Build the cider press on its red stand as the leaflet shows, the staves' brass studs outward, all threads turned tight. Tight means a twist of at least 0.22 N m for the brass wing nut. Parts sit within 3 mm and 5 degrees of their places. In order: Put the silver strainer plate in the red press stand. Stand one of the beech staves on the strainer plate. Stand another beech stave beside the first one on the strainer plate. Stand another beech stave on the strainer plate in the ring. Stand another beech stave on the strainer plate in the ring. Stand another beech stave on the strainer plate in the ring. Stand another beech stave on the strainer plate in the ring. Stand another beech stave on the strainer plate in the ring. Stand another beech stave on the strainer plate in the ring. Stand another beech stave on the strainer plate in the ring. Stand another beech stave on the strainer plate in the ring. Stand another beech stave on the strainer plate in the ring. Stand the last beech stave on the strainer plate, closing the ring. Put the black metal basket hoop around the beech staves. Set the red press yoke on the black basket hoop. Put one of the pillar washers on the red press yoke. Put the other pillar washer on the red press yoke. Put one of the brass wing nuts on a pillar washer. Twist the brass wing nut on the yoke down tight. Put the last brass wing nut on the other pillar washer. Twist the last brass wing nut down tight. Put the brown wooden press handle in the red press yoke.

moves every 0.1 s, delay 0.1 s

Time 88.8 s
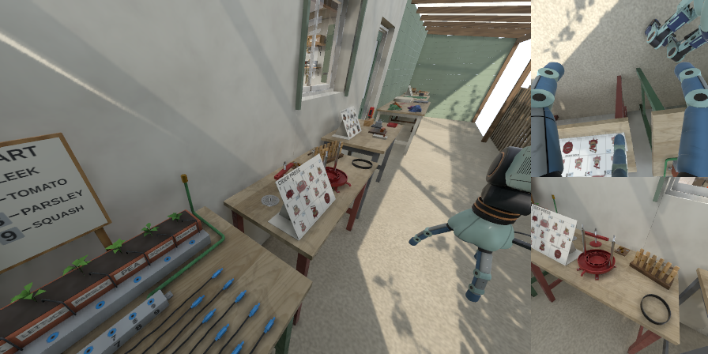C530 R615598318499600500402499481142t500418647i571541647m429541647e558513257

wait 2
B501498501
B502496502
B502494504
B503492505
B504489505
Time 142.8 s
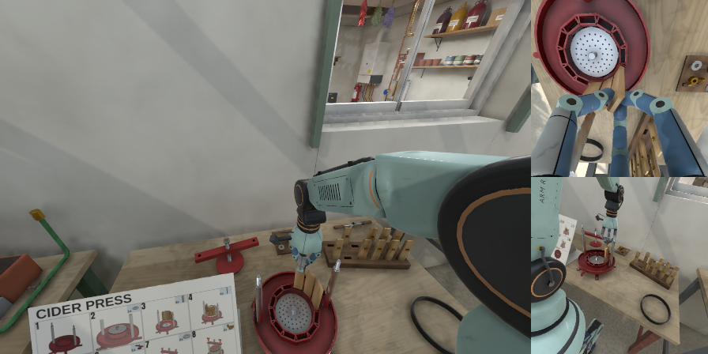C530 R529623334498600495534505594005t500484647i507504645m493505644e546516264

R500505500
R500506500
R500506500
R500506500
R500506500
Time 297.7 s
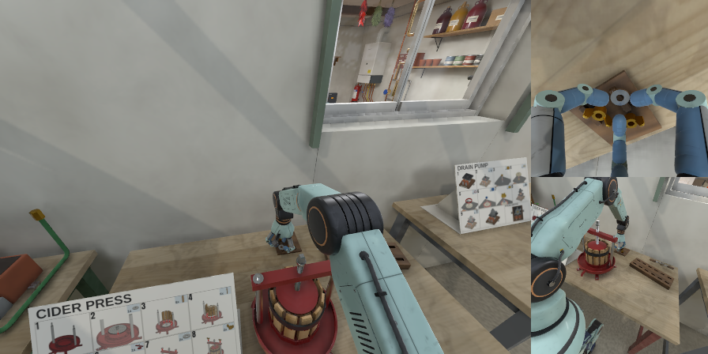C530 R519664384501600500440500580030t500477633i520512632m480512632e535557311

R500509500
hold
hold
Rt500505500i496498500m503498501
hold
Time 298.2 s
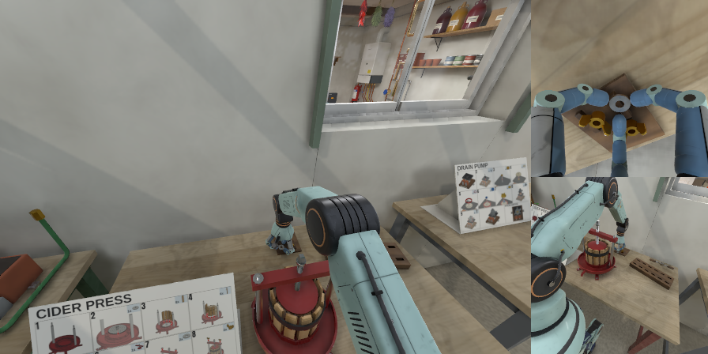C530 R519666384501600501440500580029t500477633i519511632m480511631e535558311

Rt500500499i496498500m503498501
R499501500t500498499i496497500m503498501
Ri496497500m503498501
Ri496497500m503499501
Ri496498500m504499501
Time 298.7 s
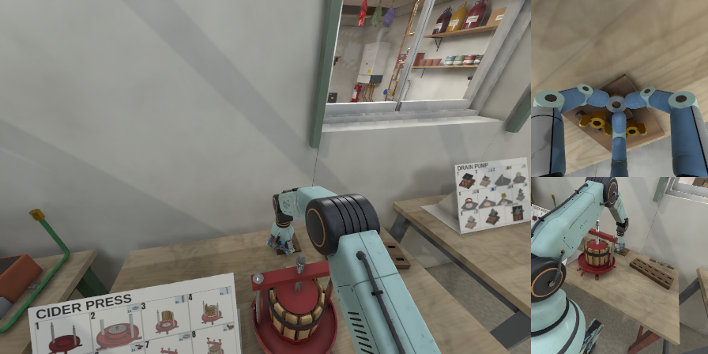C530 R519666384501600501440500580021t500477632i513507633m485508632e535558311

Rt500501501i499500500m500501501
Rt500503499i498499498m502499499
Rt500505498i496498497m503498498
Rm504498498
Ri496497498
Rt500504499m504497498
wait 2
R500494500
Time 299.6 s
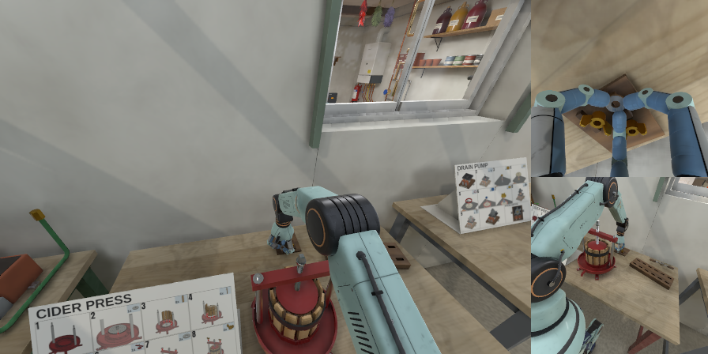C530 R519666384501600501440500580018t500478632i512507632m486508632e535558311

R500486499
R501480497
R503478494500501500500
R506471489500502500500
R510463482500502500500
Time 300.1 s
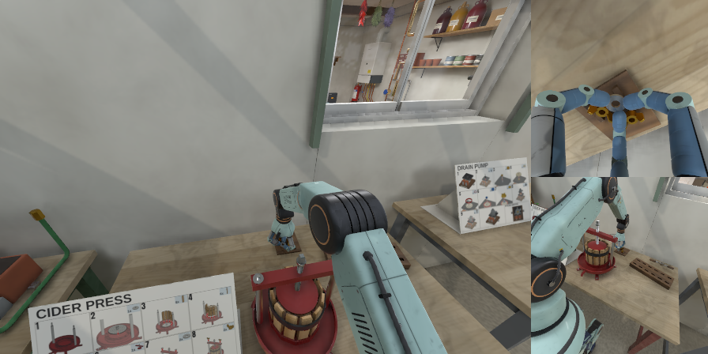C530 R520657382501600501441500581018t500478633i512507633m486508632e536550306

R514456474500503500500
R517453469499504500500
R520452465499505500500
R522454465499506500500t500504498m505497497
R521451467499506500500
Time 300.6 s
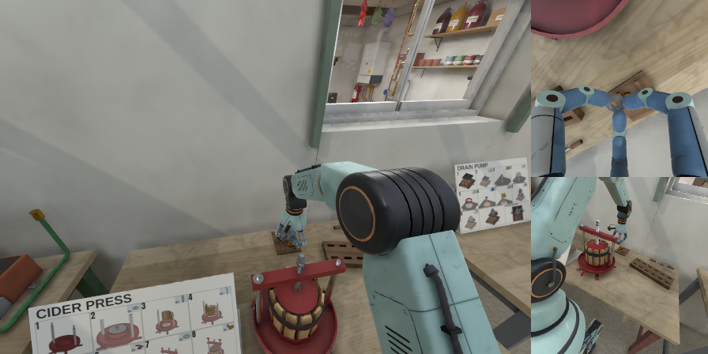C530 R529633366500600501447499585018t500478633i512507633m486508632e543529287

R519449470499506499500
R518451468499506499500
R518454463499505500500
R520461456499504500500
R522470452499503500500
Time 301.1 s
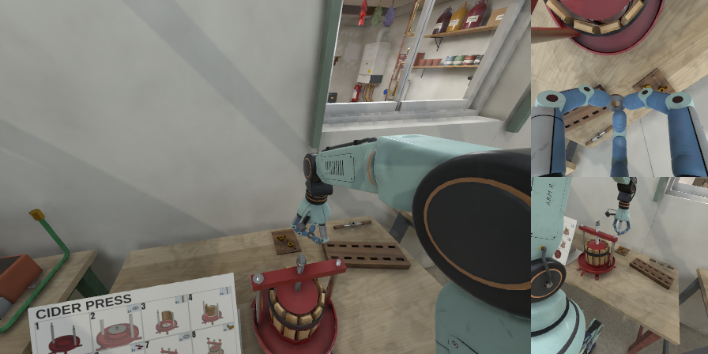C530 R539608348500600502456499590018t500478633i512507633m486508632e548515262

R520478453499503500500
R517484459
R513490469498501499500
R509496480
R505499490
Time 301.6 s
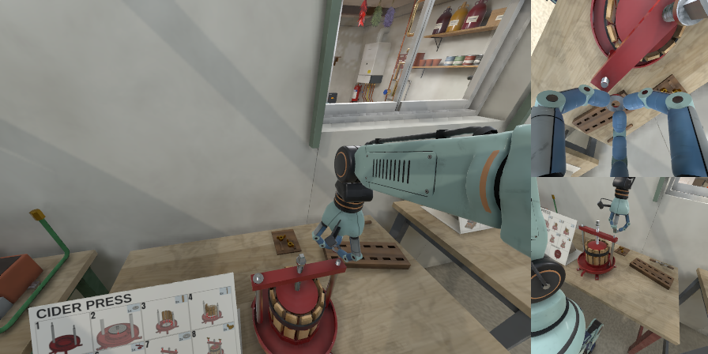C530 R548598327500600501459499591018t500478633i512507633m486508632e550510243

hold
hold
Ri497498498m505497496
R499500500500501500500
R499502499
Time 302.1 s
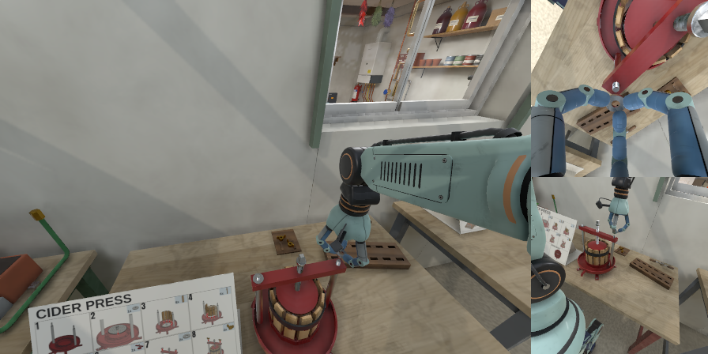C530 R549598325501600500459500591018t500478633i512507633m486508632e550510242

R499504498
R499505498
R498505498
R498505497
R499505497
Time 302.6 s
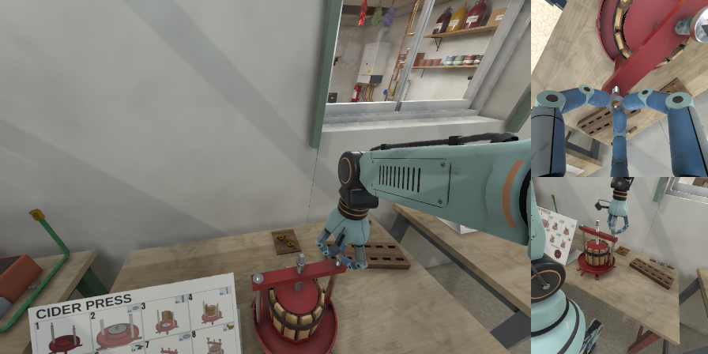C530 R548601324501600500460500592018t500478633i512507633m486508632e550510241

R499505499
R499505500
R500506500
R500506500
R500505500
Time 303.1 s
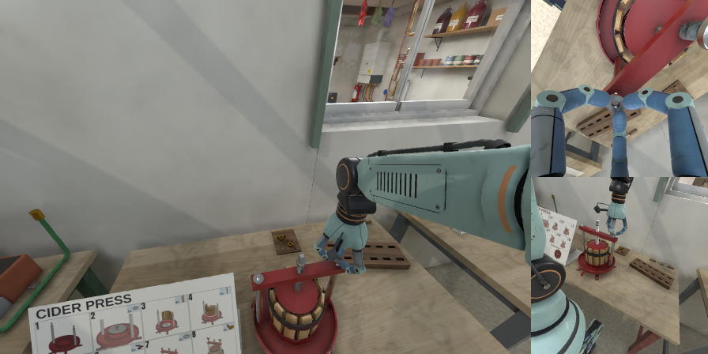C530 R547604323501600500460500592018t500478633i512507633m486508632e550510242

R500505500
R500506500
R500506500
R500505500
R500500500
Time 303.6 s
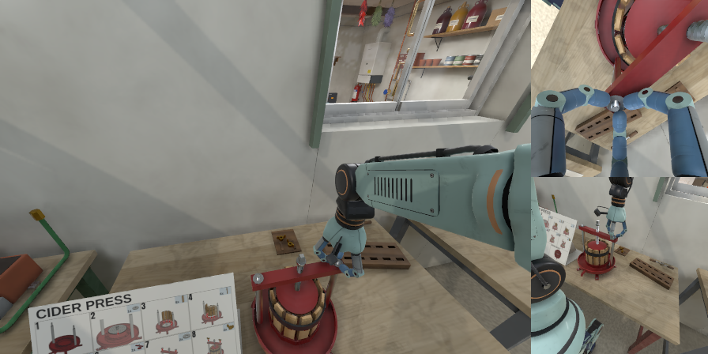C530 R547606323501600500460500592018t500479632i512507632m486508632e550510243

hold
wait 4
Ri498498499m504497497
Rt500501499i499499500m501499499
Rt500499500i501501500m499501500
Rt500497500i503502500m497502500
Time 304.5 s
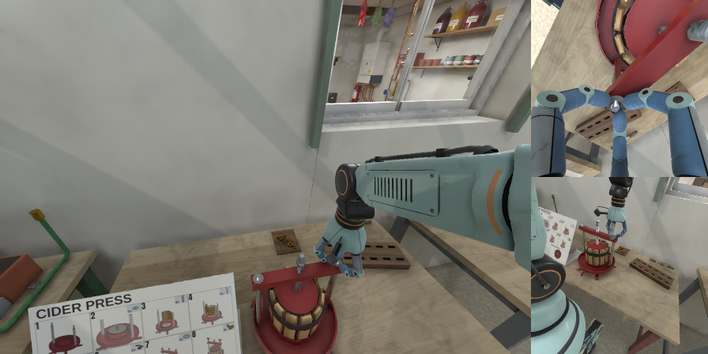C530 R547606323501600500460500592019t500479632i512507633m486509632e550510243

Rt500494500i505503500m495503500
Ri510505500m494503500
Rt500498500
Rt500501500i507503500m497501500
hold
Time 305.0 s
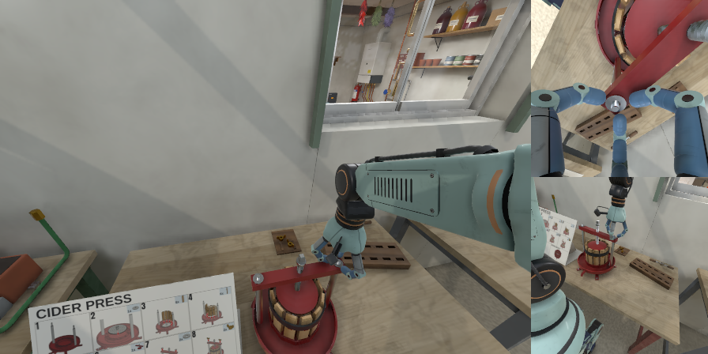C530 R547606323501600500460500592034t500473632i521512632m480512632e550510243

Ri503501501m499500501
R500499500
R500492500
R500485501t500503500i498499500m501499500
R498483506500498500500i497499498m503498498
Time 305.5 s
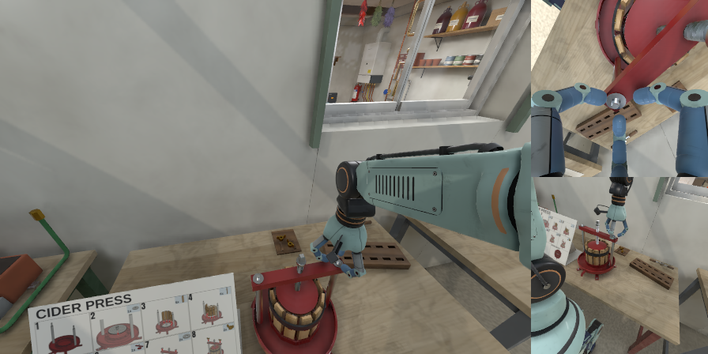C530 R547603323501600500460500592035t500475632i524513633m479512633e550510242

R495486514500496500500i496498500m501499500
R489491529500493500500i498499499m503499499
R484497542500489500500i499499501m500501501
R481510551500486500500t500501499i498499499m502499499
R479523553500484500500t500500501i499500500m499501500
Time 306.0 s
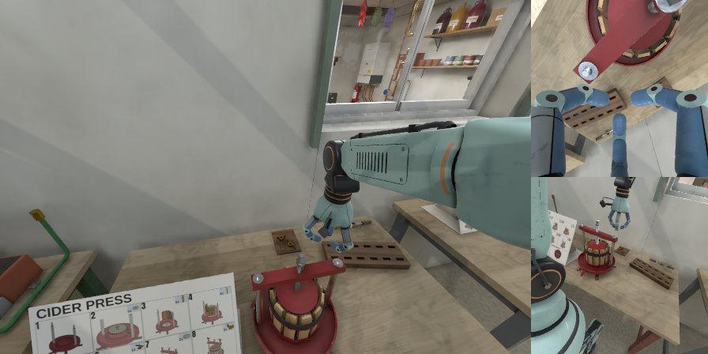C530 R541600340501600500446500584029t500478632i520511632m481511632e549514258

R480535550500484500500
R482543546501484501500t500499501i500500501
R484546543501484501500
R483547543501483500500
R483546544501483500500
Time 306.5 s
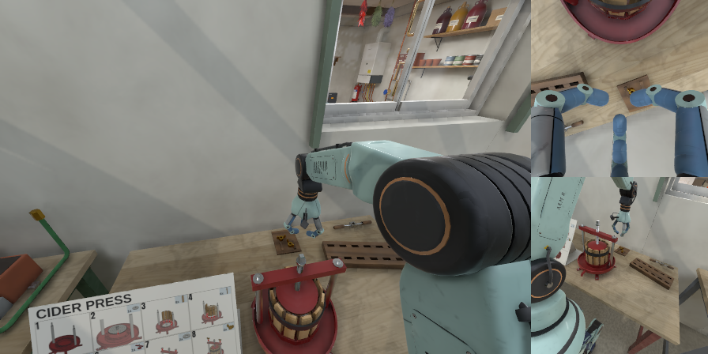C530 R531622366501600499423501564030t500477633i520511633m480512632e543528286

R483545546501482501500
R483545546501482501500
R483545544502483500500
R485542538502486500500
R487539532501488501500
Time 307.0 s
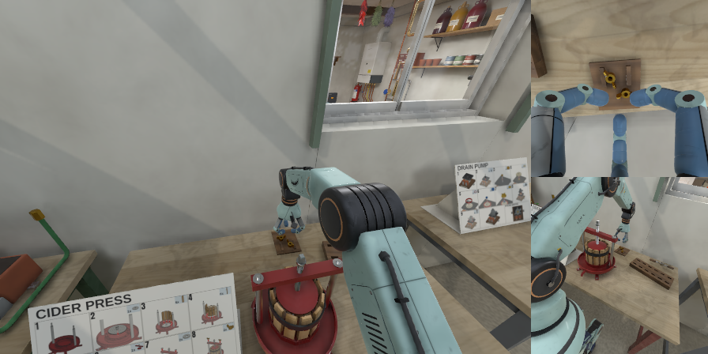C530 R523645389501600499407501537030t500477633i520511633m480512632e538554309

R492530523501492501500
R495521515502495500500
R498510507
R499503502501499500500
hold
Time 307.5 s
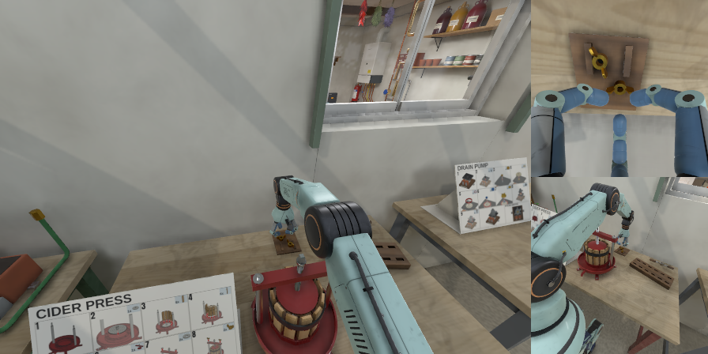C530 R520655396500600500404500528030t500477633i520511633m480512632e536566315

R500500500
R500501500
R500506500
R500513501
R500520501
R500522501
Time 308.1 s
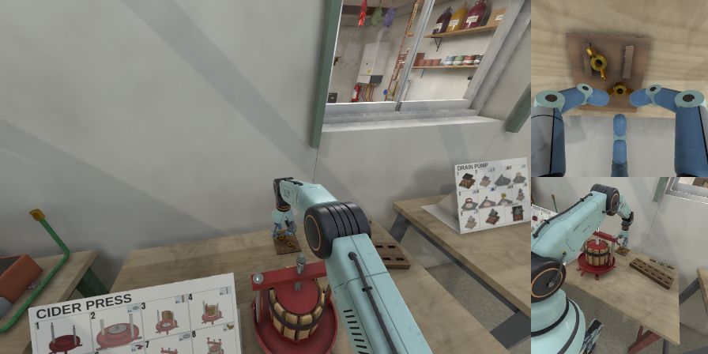C530 R520659396500600500404500528030t500477633i520511633m480512632e535568316

R500521501
R499516500t500506500i496497500m504497501
R500509500
Ri495497500m504497500
R500500500t500504500i495498500m505497500
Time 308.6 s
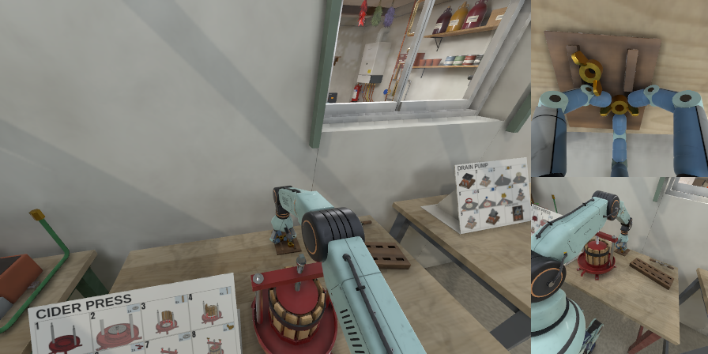C530 R520667397500600500404500528021t500482633i517509633m483510633e535572317

Rt500504500i495498500m505497500
Rt500499499i499500499m501500499
Rt500501497i496498496m504498496
Rt500504496i492496494m508496494
R500499500t500506496i490495494m510495493
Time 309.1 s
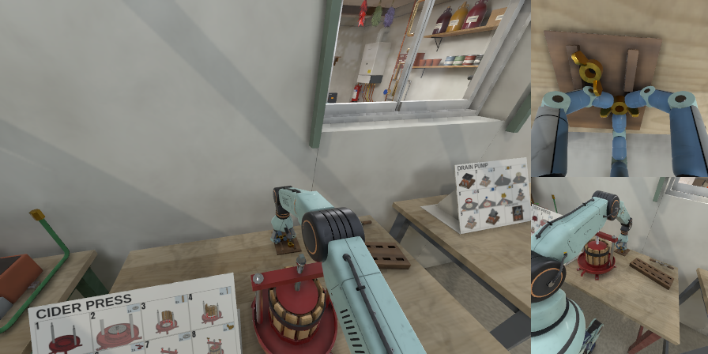C530 R520667397500600500404500528017t500483632i514507632m485508632e535572317

R500492500i491496495
R500485500
R499481495500498500500t500505498m509496495
R497480489500494500500
R494473480500487500500
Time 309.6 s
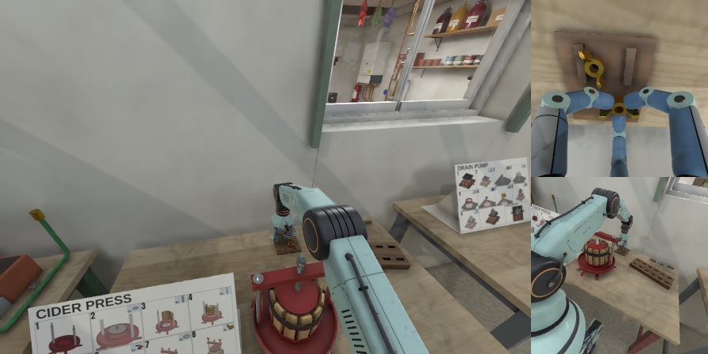C530 R519661395500600501403500526015t500484632i513507632m486508632e535565315

R492466472499482500500
R489460464499478500500
R488457459499475500500
R487456456499473500500
R486456455499472499500
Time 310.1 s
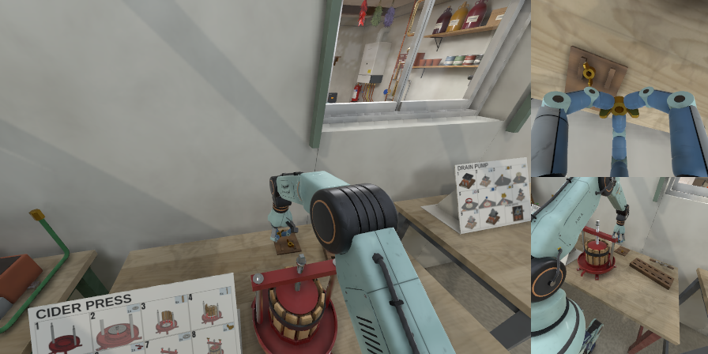C530 R514641377499600501401499488015t500484632i513507632m486508632e535541298

R485458455499471499500
R485458453499470500500
R485460452499470500500
R485462452499470500500
R486466450499472499500
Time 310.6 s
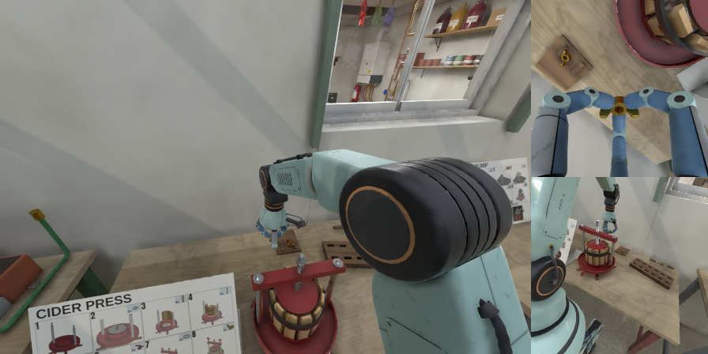C530 R506619353499600501421500438015t500484632i513507632m486508632e538522276

R486467447499475499500
R486469446499478500500
R487471446499479500500
R489475450498482500500
R491479458498486500500
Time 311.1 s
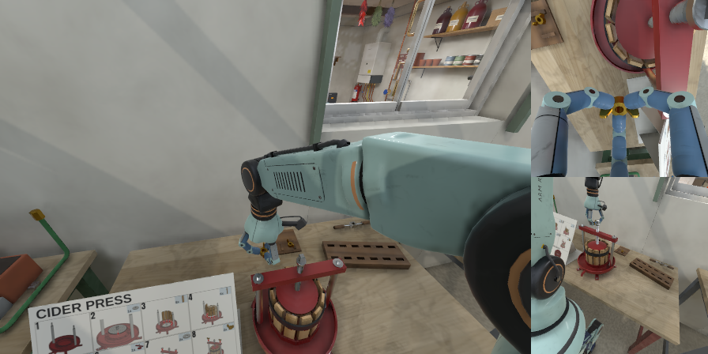C530 R499603324500600501455501411015t500484632i513507632m486508632e546513254

R492485468499489500500
R495491478499493500500
R497496489
R499499497499499500500
hold
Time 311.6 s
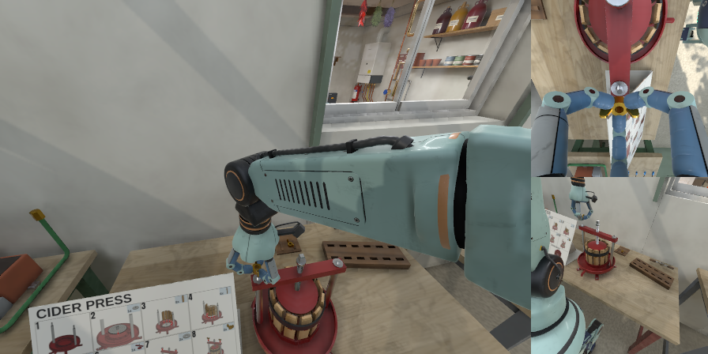C530 R497597312500600500467500405015t500484632i513507632m486508632e550511247

hold
hold
R500502501
R501504501
R502505500
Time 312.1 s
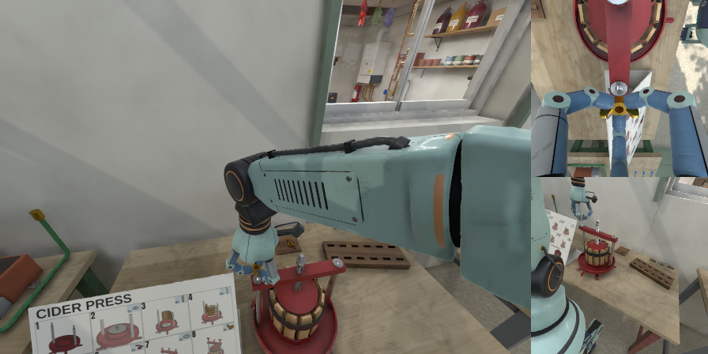C530 R497598312500600500468500405015t500484632i513507632m486508632e550511248

R502506500
R501506501
R501505501
R501505501
R501506500
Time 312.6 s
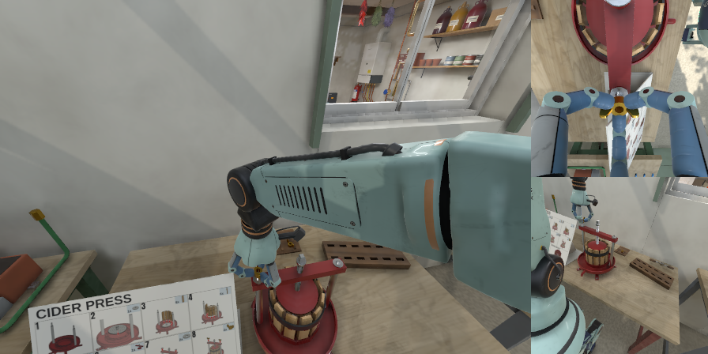C530 R497601312500600500468500405015t500484632i513507632m486508632e549511248

R500506500
R500505500
R500505500
R500505500
Rm509495494
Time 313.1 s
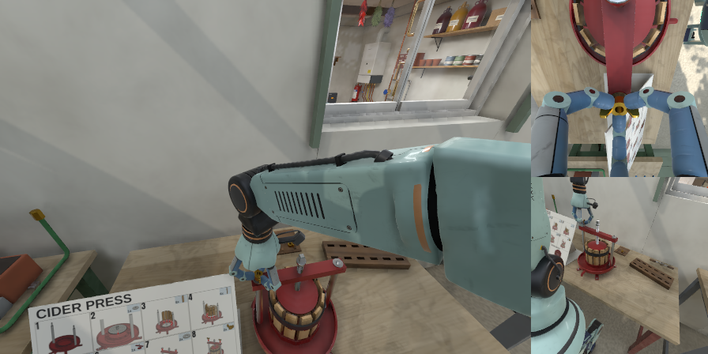C530 R497604312500600500468500405015t500484632i513507632m486508632e549511249

hold
hold
R500502501500520500500
R500502501500540500500
R500502500500551501500
R500502500500555501500
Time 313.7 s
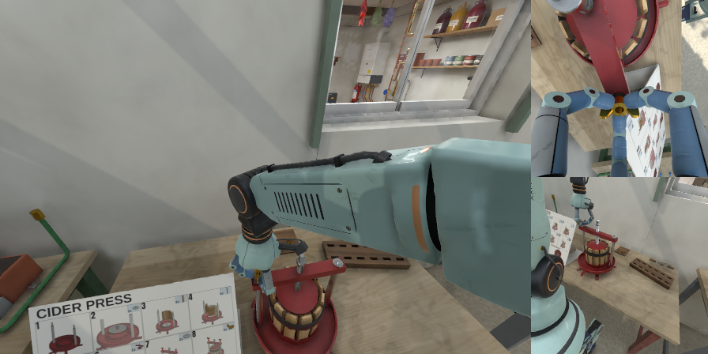C530 R497604312500600500427500431015t500484632i514507632m486508632e549511249

R500502501500556501500
R500502501499557500500t500503498i493497496m507496496
R500502501499558500500t500501500i497499499m502498499
R500502501500557501500t500499500i500501500m499500500
R500502500500558501500i499500500
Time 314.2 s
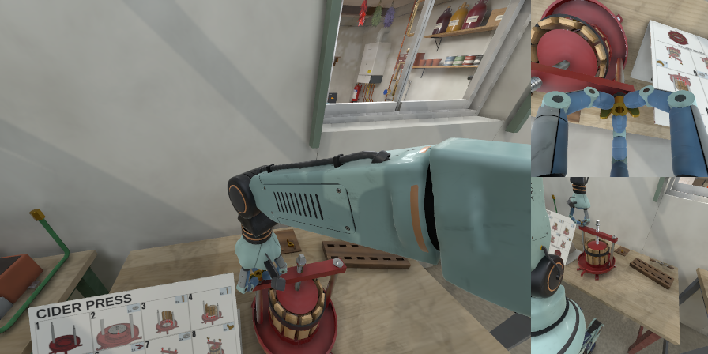C530 R497604312500600500404500529017t500484632i515506632m486508632e549511249

R500502500500557501500
R500502501500557500500t500501500m501500500
R500501501499557501500i498501500
R500501501499557501500
R501501501500555500500t500495500i503506500m496503500
